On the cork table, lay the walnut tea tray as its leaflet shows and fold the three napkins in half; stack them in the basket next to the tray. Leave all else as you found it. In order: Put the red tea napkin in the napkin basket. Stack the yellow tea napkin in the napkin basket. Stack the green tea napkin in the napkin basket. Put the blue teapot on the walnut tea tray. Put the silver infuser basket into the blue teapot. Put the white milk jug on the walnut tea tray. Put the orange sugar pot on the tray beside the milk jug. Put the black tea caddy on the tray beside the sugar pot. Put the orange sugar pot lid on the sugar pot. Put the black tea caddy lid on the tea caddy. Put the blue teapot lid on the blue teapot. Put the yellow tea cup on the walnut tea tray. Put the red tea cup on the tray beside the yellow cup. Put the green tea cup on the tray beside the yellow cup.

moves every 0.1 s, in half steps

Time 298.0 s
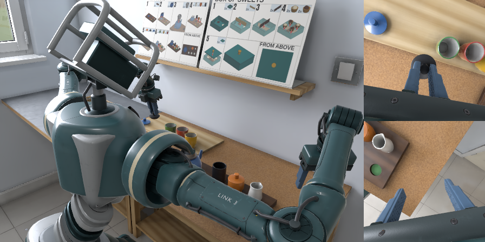C524 R588616405500597526600500502072e546591334 L469627557517596520576500435016e384573538

L542492451498514501500
L542494451498514501500e537478504
L544494450500514500500
L542492451500514500500
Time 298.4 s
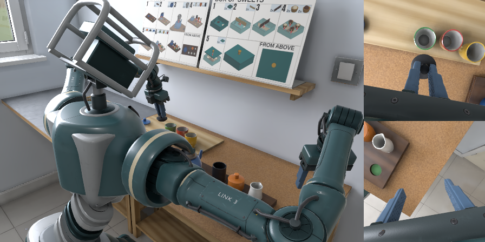C524 R588616405500597526600500502072e546590334 L479625547519597518569500427016e393569539

L541494449500514500500
L543494449499512498500
L544494450499512498500
L542494451500514500500e546482495
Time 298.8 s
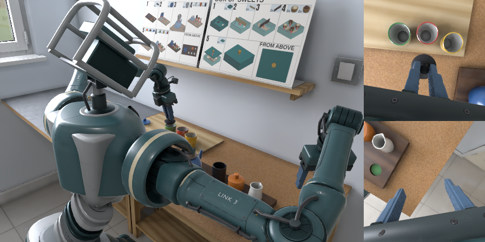C524 R588616405500597526600500502072e546590334 L489624536521597516561500421016e402566539

L542494451500514500500e545480494
L542492451500514500500e545484494
L542492451499514498500e547488493
L542494451499514498500e546488491
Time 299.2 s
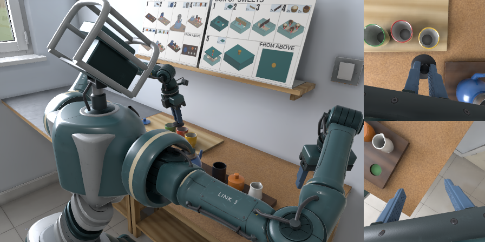C524 R588616405500597526600500502072e546590334 L497623526522596514553500415016e413562538

L541494449500514500500
L543494449500514500500
L544494450500512500500
L542494451500512500500
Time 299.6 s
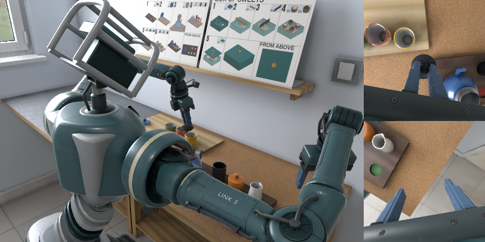C524 R588616405500597526600500502072e546590334 L508621514523596512543500410016e424560535

L541492449499514498500
L541494449499514498500
L539496450500514500500
L539498448500514500500
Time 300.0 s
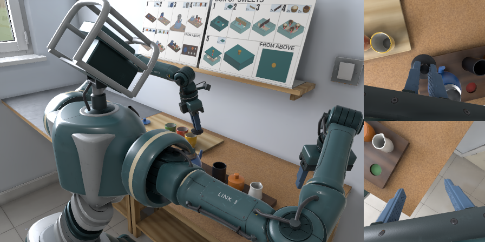C524 R588616405500597526600500502072e546590334 L517620503525596509533500406016e435559531

L535500445500512500500
L530502443500512500500e541494474
L529504442499512498500e540494472
L530504443499512498500
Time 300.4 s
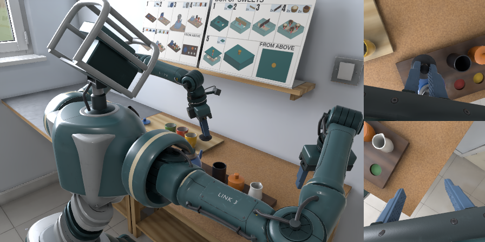C524 R588616405500597526600500502072e546590334 L524621490526596507524500403016e445558525

L532504443498512501500
L531504441498514501500
L530506443500514500500
L528506444499512498500
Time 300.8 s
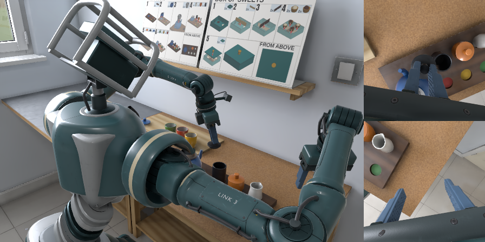C524 R588616405500597526600500502072e546590334 L531622479525597504516500401016e455559519

L521512443499508498500
L514520446500506500500
L508526457
L503530471
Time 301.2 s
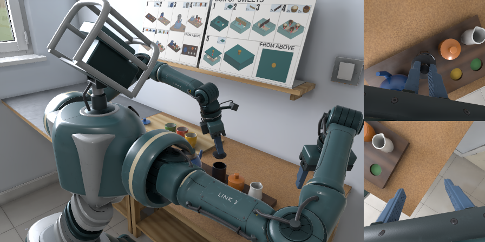C524 R588616405500597526600500502072e546590334 L534626468526597503511500401016e462561512

L497530484
L497522493
L499512498
hold
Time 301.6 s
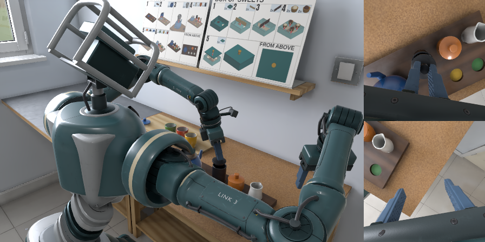C524 R588616405500597526600500502072e546590334 L534631466526597502511500401016e463563512

L500500500
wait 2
L501504502
L503506501502498499500
L503508503
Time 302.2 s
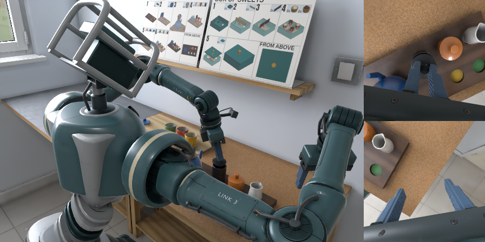C524 R588616405500597526600500502072e546590334 L534632466526596503512500401016e464563511

L503508503
L503508501
L500508500
L500508500
